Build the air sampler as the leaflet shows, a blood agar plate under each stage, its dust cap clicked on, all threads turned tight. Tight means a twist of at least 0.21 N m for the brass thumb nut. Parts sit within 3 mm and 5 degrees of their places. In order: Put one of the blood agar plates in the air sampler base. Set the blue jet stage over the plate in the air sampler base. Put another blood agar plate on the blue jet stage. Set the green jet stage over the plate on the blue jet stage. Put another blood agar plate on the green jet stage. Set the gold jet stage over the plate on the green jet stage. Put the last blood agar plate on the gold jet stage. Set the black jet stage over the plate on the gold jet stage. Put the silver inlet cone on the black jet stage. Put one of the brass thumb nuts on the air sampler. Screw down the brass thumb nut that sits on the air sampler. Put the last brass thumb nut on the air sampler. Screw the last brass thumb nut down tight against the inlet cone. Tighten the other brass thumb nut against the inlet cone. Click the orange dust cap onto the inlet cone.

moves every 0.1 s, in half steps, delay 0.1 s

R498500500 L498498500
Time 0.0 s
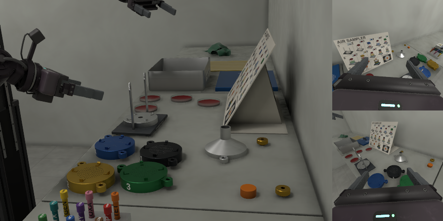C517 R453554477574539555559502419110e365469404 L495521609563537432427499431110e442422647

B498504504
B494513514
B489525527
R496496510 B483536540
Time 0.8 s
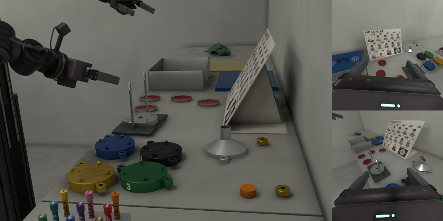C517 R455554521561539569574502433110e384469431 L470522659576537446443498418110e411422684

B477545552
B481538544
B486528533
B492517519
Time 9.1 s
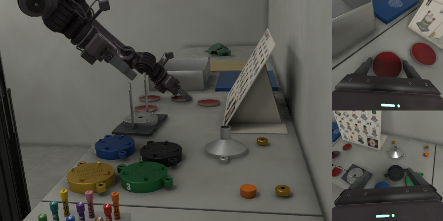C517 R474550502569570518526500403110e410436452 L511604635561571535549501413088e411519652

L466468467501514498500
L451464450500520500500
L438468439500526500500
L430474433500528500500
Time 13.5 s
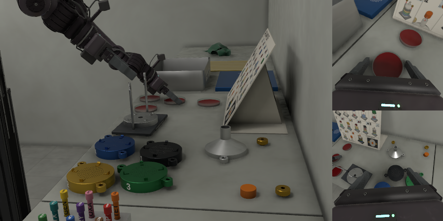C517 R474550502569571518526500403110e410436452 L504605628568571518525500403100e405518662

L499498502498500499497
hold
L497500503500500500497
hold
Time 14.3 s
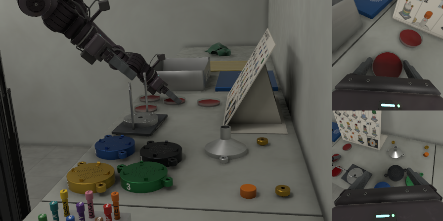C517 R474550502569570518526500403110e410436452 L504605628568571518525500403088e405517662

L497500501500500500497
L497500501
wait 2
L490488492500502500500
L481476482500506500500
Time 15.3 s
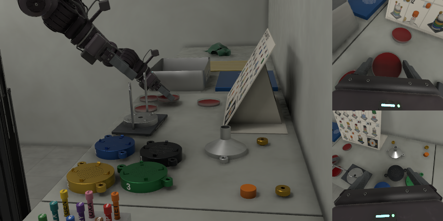C517 R474550502569570518526500403110e410436452 L495598618570571511515500401087e400516668

L427476430500524500500
L427478430500524500500
L425480427501524498500
L426480426501526498500
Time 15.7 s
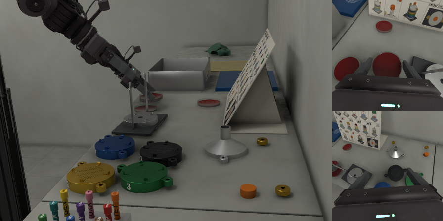C517 R474550502569570518526500403110e410436452 L479592603570571498497500400087e396516670

L430482421500526500500
L436484417500526500500
L447486410498526499500
L458490410498524499500
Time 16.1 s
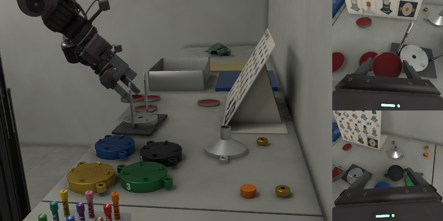C517 R474550502569570518526500403110e410436452 L465589584569571484477500403087e396518666

L472494420500520500500
L481496434500518500500
L490496455500512500500
L493498474500508500500
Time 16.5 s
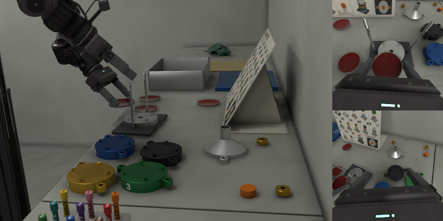C517 R474550502569571518526500403110e410436452 L459588568566571474463501407087e398520660

L496498488
hold
hold
hold
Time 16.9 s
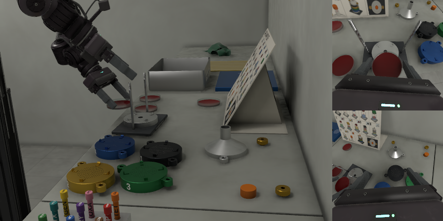C517 R474550502569570518526500403110e410436452 L459588565565571473461501408087e398520659

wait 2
L512502498
L526506493
L546510488499500502500
L557514486
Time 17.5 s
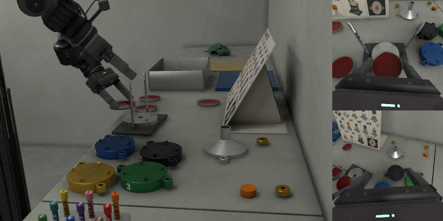C517 R474550502569570518526500403110e410436452 L463589564565571473461500408087e401520656

L556516488
L547518491
L526520493
L509520499
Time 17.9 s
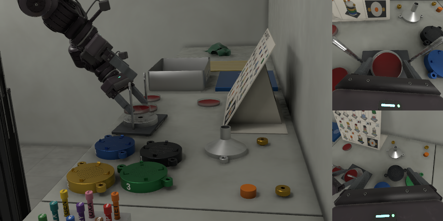C517 R474550502568571518526500403110e410436452 L475593561565571473461500408087e405521651

L499516502500500500500
L497512501500500500508
L497508501
hold
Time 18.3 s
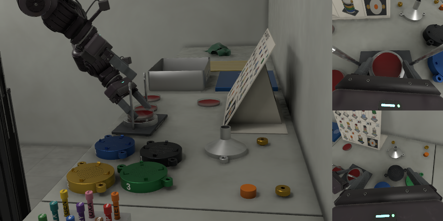C517 R474550502569570518526500403110e410436452 L476597561565571473461500408087e405521649

hold
hold
hold
hold
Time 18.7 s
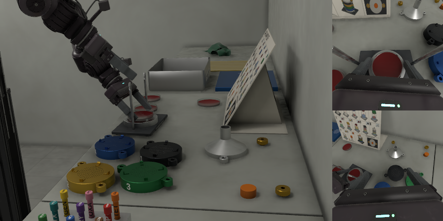C517 R474550502569570518526500403110e410436452 L476597561565571473461500408095e405521649

L497498501
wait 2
R490500504499500504500 L491484505e491502507
R480504507496498509500 L479468509
R471522508495496517500 L458454520
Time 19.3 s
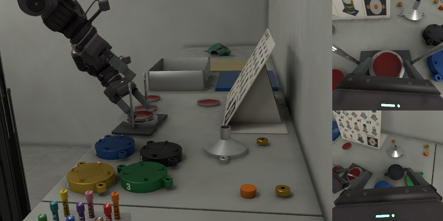C517 R473550502566573518526500403110e411435452 L474594561565571473461500408095e403521651

R466544510492494525500 L440446532
R466564510490494530500 L442440548500498500500
R465574508489494532500 L456438562500496500500
R465578506489494534500 L476444581500494500500
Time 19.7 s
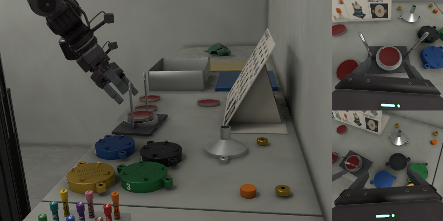C517 R466563504548586515530500405110e407444450 L463581571565571473462500407095e399518665

R464578505489492534500 L494452597500490500500
R464576505489492534500 L501458606501488498500
R461574506489494534500 L500460608501488498500
R458572507487494532500 L499460605500488500500
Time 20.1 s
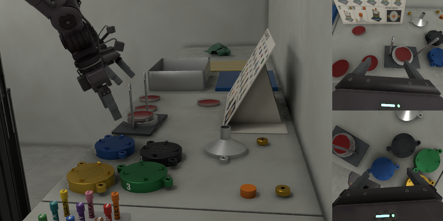C517 R458581505524596509535500406110e398470452 L462571593567571479469500405095e394508683

R458570507487492532500 L499460605500488500500
R465558506489494528500 L499460605501488498500
R472544506489494522500 L502460604501488498500
R479530505492496514500 L500460603500490500500
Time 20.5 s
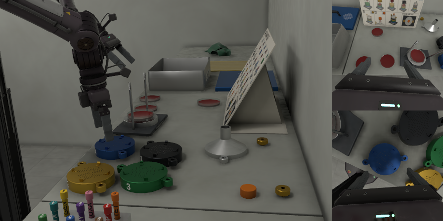C517 R451594506504600502540500408110e399488460 L462563616569571485478500402095e389492698

R486518503496498509500 L498460603500490500500
R491508501 L498462603500488500500
L498462598500488500500
R498500499 L498466585501490498500
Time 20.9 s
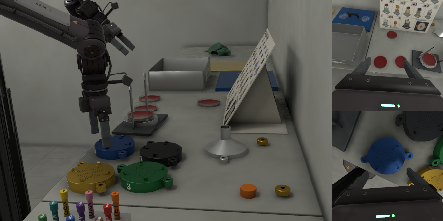C517 R450596507500600500541500409110e400491461 L462554638570571490486500401095e384470709

R498500499 L499472568501492498500
L501482548
L499488530500498500500
L499494514500498500500
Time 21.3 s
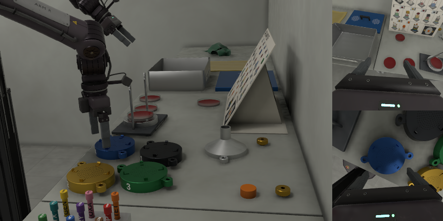C517 R450597507500600500541500409110e400491462 L462550650570571493490500400095e381457711

hold
hold
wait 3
R499500497
L498500499
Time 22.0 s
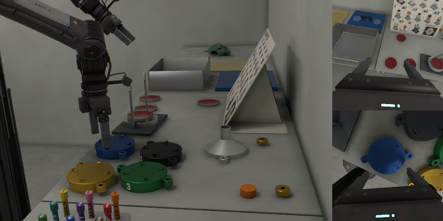C517 R450597506500600500541500409110e400491461 L463550650570571494491500400095e381457711

hold
hold
R504510501
R509524506
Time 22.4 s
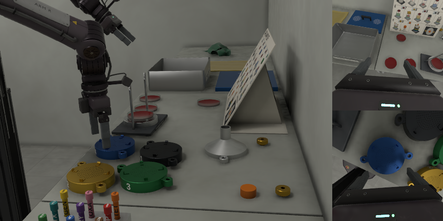C517 R450597506500600500541500409110e400491461 L463550650570571494491500400095e381457711

R509536506
R507542503
R509532504498500499500
R510518506
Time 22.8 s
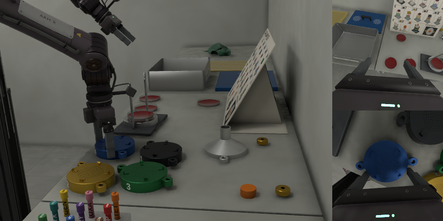C517 R452606507500600500540500409110e401497466 L463550650570571494491500400095e381457711

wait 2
R498498499500500500485
R498500499
R500500500
hold
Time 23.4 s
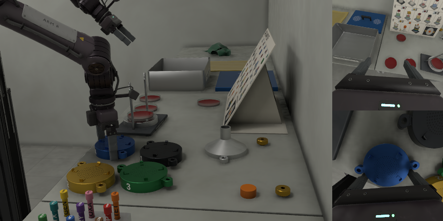C517 R454607508500600500541500409110e402498467 L463550650570571494491500400095e381457711

hold
hold
hold
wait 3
R499484504500504500500
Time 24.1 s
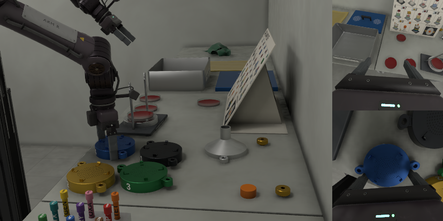C517 R454607508500600500541500409108e402498467 L463550650570571494491500400095e381457711

R501464509500508500500
R502436518500512500500
R501414524500516500500
R502400529500518500500e504492495
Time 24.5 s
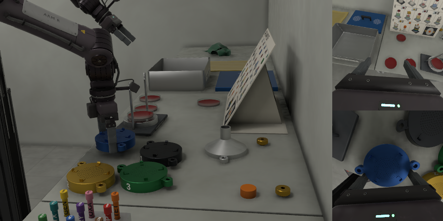C517 R454597511500600500534500406108e402495465 L463550650570571494491500400095e381457711

R501396530500518500500e517488494
R503396531500520500500e543474489
R505398532500520500500e559464487
R503414529499518502500e567456488
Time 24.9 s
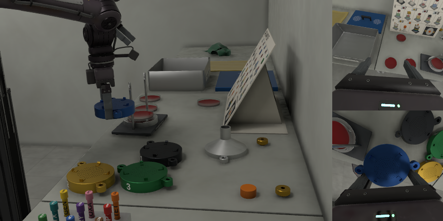C517 R455575518500600500520500402108e409490463 L463550650570571494491500400095e381457711

R502432529499514502500e573446490
R502440529502514501500e569438493
R501448535502514501500e570442502
R503456546500516500500e577452518
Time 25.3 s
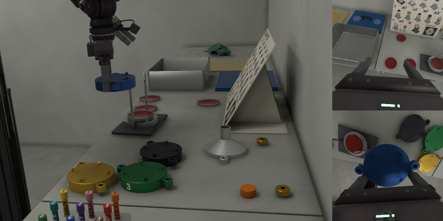C517 R456560524499600500508500400108e424478461 L463550650570571494491500400095e381457711

R505462553500518500500e579460529
R508472566500520500500e582472543
R511490586500520500500e590488566
R512506599500522500500e593492584
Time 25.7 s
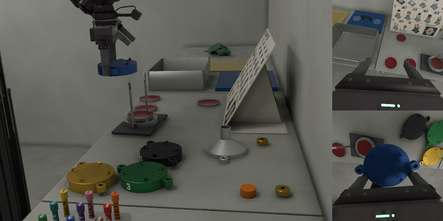C517 R457554537499600500494500400108e442472471 L463550650570571494491500400095e381457711

R511520601500522500500e588488593
R511528592501520498500e572484589
R509530575501518498500e554484580
R505526552503514499500e534488561
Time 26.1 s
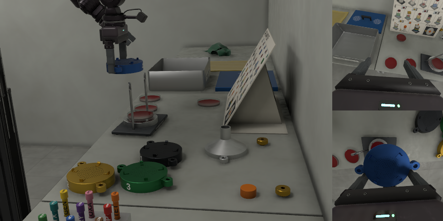C517 R460559559499600499478499402108e459469491 L463550650570571494491500400095e381457711

R501520530502508501500e519494538
R499512513500504500500e511498522 L496498494
R501504503501502498500e504498510
R500498500
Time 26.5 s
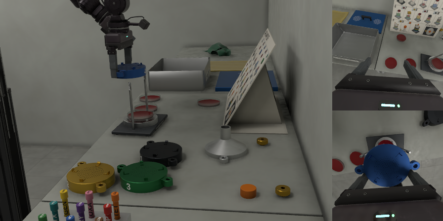C517 R461564565498600500473499404108e461468496 L463550650570571494491500400095e381457711

hold
hold
hold
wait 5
R497498497
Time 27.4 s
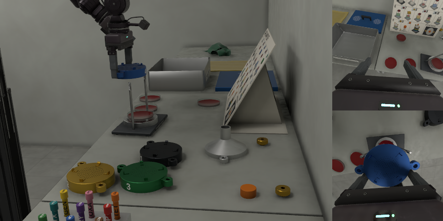C517 R461564565499600500473500404108e461468496 L463550650570571493491500400095e381457711

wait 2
R499496497
R501498496
R513500494
R524504492
R529508492
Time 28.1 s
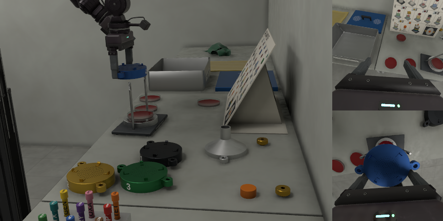C517 R463564564499600500473500404108e461468496 L463550650570571494491500400095e381457711

R525512491
R514514493
R503516497
R496518499
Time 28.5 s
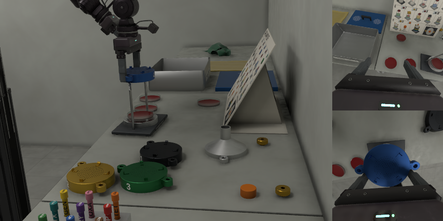C517 R468567563499600500473500404108e461469496 L463550650570571494491500400095e381457711

R496522499
R497536497
R499550497
R499560497
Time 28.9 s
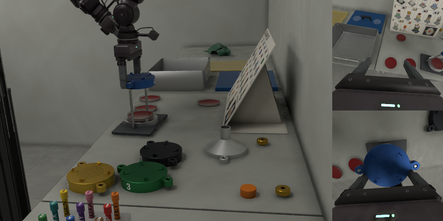C517 R468573563499600500473500404108e461472497 L462550650570571493491500400095e381457711

R499564497
R497564497
R497562497
R497554497
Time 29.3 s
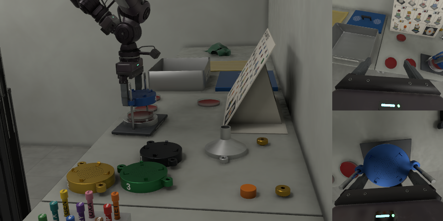C517 R468589563498600500473500404108e459481501 L463550650570571494491500400095e381457711

R499542497e498518521
R499528497e502510518
R499520497500500500510
R497510497
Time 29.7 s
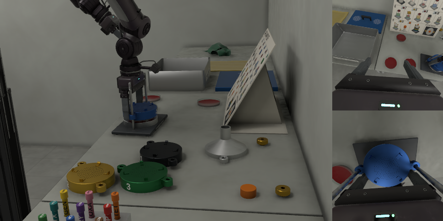C517 R468598563499600500473500404108e458484504 L463550650570571493491500400095e381457711

hold
hold
hold
hold
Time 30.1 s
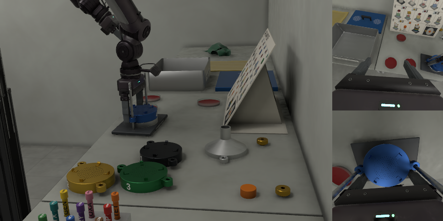C517 R468599563499600500473500404110e458484504 L463550650570571494491500400095e381457711

hold
R487488501 L510498491
R474474505 L526500484500502500500
R464450505499500497500 L544516475501504498500
R460428499498498493500 L562534464499504497508
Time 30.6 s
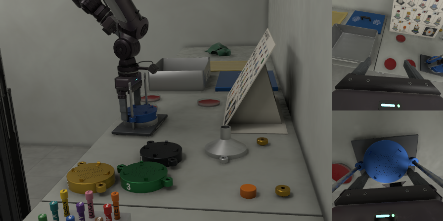C517 R464595564499600500473500404110e458482502 L467550648570571493490500401095e383463710

R476414480497490486500 L572546460499506497500
R495410457495486481500 L575552459501506498500
R508418436495482474500 L577556457501506498500
R516430420494480472500e481444428 L575556457501506498500
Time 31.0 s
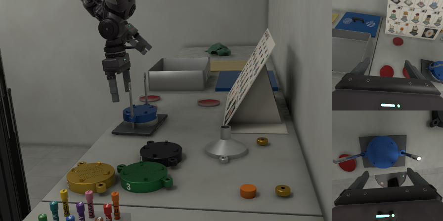C517 R461577559511599498480500402110e458472491 L483561640571570490486500401103e392483703

R520444411495480470500e466444418 L575556459499506497500
R523454410497480469500 L573556458
R519462413499480470500 L571554462500504500500
R519466415500480472500 L569552463501506498500
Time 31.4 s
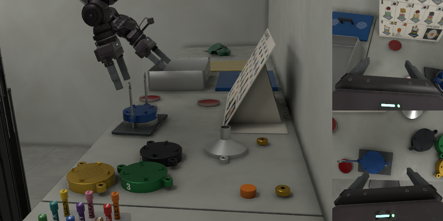C517 R466565540534594499496500400110e445461470 L500574631571569487482500402103e403497692

R519468419500482474500 L563546465499506497500
R517470425501482475500 L558544467499506497500
R517470429504482474500 L561546470
R519466424504482469500 L566550468500504500500
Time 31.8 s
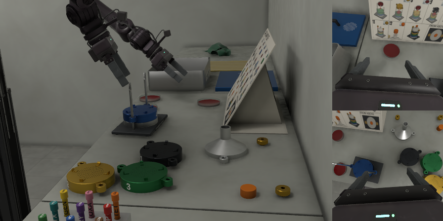C517 R469559523550586505509501400110e414455452 L515585623572568483478500403103e414505678

R522464418504482469500e365482477 L567550466500506500500
R519468426502484473500 L557544471501504498500
R514476443502486479500 L543534478501502498500
R508484464501490486500e476478501 L529524488500502500500e522502461
